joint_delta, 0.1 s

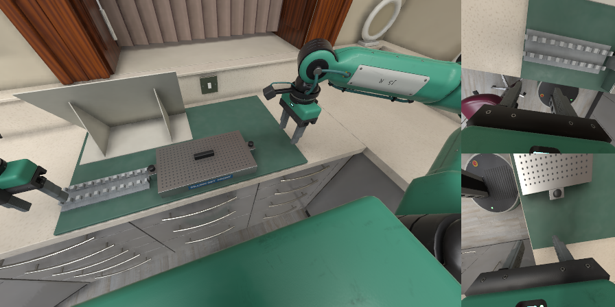R joints 107 70 -96 129 -79 95 -31, 428 -315 154, 0 0 -100, 100 0 0, 60. L joints 128 74 -122 130 -80 88 52, 420 350 134, 0 0 -100, 0 -100 0, 68. Torso joints 625. Base. Camera 126 -24 511, 60 -20 -77, -31 -95 0

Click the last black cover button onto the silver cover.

done
